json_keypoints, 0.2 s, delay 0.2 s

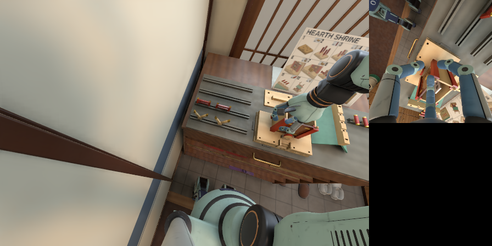R 350 -69 174, -1 -1 -100, 100 0 -1, 32, tips 0 -23 146, 21 12 146, -21 12 146. Base. Camera 30 228 641, 40 12 -91, 30 -95 0
{"arm": {"points": [351.2, -68.0, 293.9, 323.6, -69.0, 174.3, 375.7, -69.1, 173.6], "thumb": [0.0, -23.3, 145.8], "index": [21.5, 12.2, 146.0], "middle": [-20.9, 12.4, 145.8]}, "base": [0.0, 0.0, 0.000]}

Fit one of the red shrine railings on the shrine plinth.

{"arm": {"points": [387.7, 12.7, 270.5, 360.4, 12.7, 150.8, 411.7, 12.7, 150.1], "thumb": [0.0, -23.6, 147.3], "index": [20.8, 11.6, 146.9], "middle": [-21.1, 11.8, 146.9]}, "base": [0.0, -0.1, 0.000]}
